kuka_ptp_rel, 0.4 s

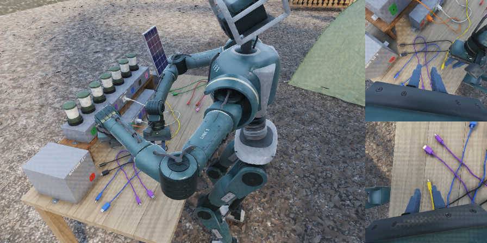R joints 81 -10 -101 82 89 -58 -16, 325 213 88, -12 36 -93, 96 29 -1, 29. L joints 90 82 -87 113 107 -70 -37, 420 307 224, 20 -42 -89, -91 -41 -1, 25. Torso joints 418. Base. Camera -19 858 813, 27 -75 -61, -95 -30 -5

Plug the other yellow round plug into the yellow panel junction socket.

R: PTP_REL {A1 -1.46, A2 -0.71, A3 -2.20, A4 -1.88, A5 -0.36, A6 2.14, A7 -0.97}
L: PTP_REL {A1 0.04, A2 0.00, A3 0.03, A4 -0.02, A5 0.04, A6 -0.07, A7 0.00}
